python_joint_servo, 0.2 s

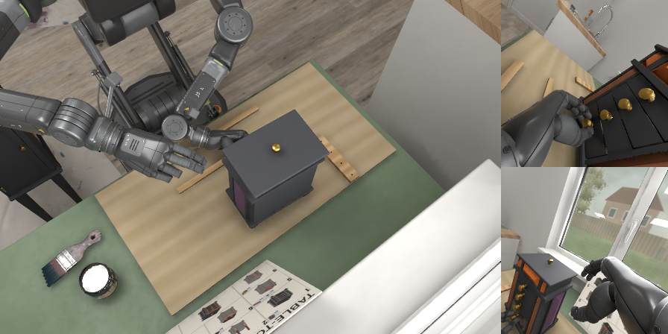R joints 98 58 -85 95 93 -26 17, 619 -190 1088, 35 50 -79, 79 29 53, 60, tips 15 9 125, 24 84 125, 7 84 126, -10 40 66, -22 39 59. L joints 67 -11 -98 55 0 -106 -154, 608 -13 849, 98 6 -17, 9 -98 20, 12, tips 15 -33 125, 24 -60 125, 6 -59 126, -10 -43 56, -22 -41 51. Torso joints 255. Base. Camera 1002 -327 1887, -34 26 -90, 59 80 1
right.servo_j([1.702, 1.012, -1.486, 1.650, 1.626, -0.449, 0.297])
right.gripper.move(0.060)
right.move_thumb(0.015, 0.009, 0.125)
right.move_index(0.024, 0.084, 0.125)
right.move_middle(0.007, 0.084, 0.126)
right.move_ring(-0.010, 0.040, 0.066)
right.move_little(-0.022, 0.039, 0.059)
left.servo_j([1.164, -0.200, -1.704, 0.952, -0.007, -1.849, -2.690])
left.gripper.move(0.012)
left.move_thumb(0.015, -0.033, 0.125)
left.move_index(0.024, -0.060, 0.125)
left.move_middle(0.006, -0.059, 0.126)
left.move_ring(-0.010, -0.043, 0.056)
left.move_little(-0.022, -0.041, 0.051)
torso.move(0.255)
base.move(0.000, 0.000, 0.000)

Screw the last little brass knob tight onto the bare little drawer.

right.servo_j([1.700, 1.011, -1.487, 1.649, 1.625, -0.448, 0.297])
right.move_thumb(0.014, 0.009, 0.125)
right.move_index(0.024, 0.085, 0.125)
right.move_little(-0.021, 0.039, 0.059)
left.servo_j([1.148, -0.061, -1.510, 1.196, 0.083, -1.751, -2.507])
left.gripper.move(0.013)
left.move_thumb(0.015, -0.031, 0.124)
left.move_index(0.024, -0.061, 0.125)
left.move_middle(0.006, -0.061, 0.125)
left.move_ring(-0.010, -0.044, 0.055)
left.move_little(-0.021, -0.041, 0.051)
